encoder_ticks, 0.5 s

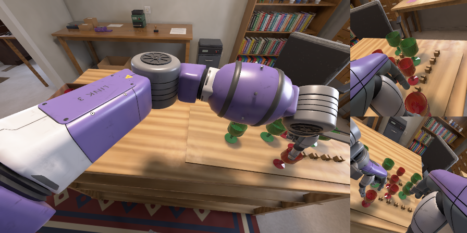R joints 90 112 -33 137 -81 71 -145, 345 -340 290, 0 0 -100, 100 0 0, 96, tips 15 -12 123, 21 106 124, 4 106 125, -13 107 122. L joints 113 -4 -93 86 55 -59 74, 466 -252 108, -13 -22 -97, -87 50 0, 31, tips 15 -15 125, 15 -79 126, 6 -43 74, -10 -40 66. Torso joints 399. Base. Head 20 48. Camera 171 27 457, 63 23 -74, 34 -94 0
3073,3322,1675,3606,1129,2856,396,96,15,-12,123,21,106,124,4,106,125,-13,107,122,3335,2005,994,3027,2679,1373,2892,31,15,-15,125,15,-79,126,6,-43,74,-10,-40,66,399,0,0,2048,2274,2593

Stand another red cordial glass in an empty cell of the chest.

3072,3322,1672,3607,1127,2854,396,96,15,-12,123,21,106,124,4,106,125,-13,107,122,3296,2005,994,3020,2642,1376,2887,31,15,-14,125,15,-79,126,6,-43,74,-10,-40,66,400,0,0,2048,2274,2593
